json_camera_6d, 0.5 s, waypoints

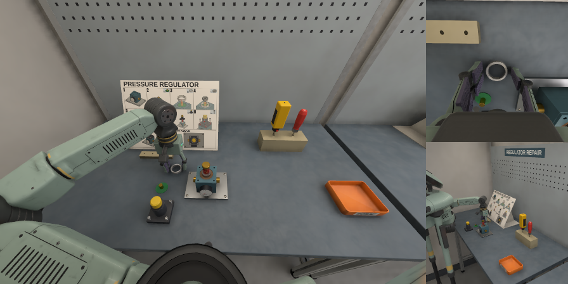R -149 96 580, 0 74 67, 100 1 -2, 57. Base. Camera 483, 0 -74 -67
{"arm": {"position": [-0.149, 0.096, 0.580], "rotation": [0.025, -0.671, 0.741, 1.000, 0.015, -0.020], "gripper": 0.057}, "base": [0.000, 0.000, 0.000]}

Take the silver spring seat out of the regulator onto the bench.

{"arm": {"position": [-0.149, 0.082, 0.567], "rotation": [0.024, -0.673, 0.740, 1.000, 0.014, -0.020], "gripper": 0.046}, "base": [0.000, 0.000, 0.000]}
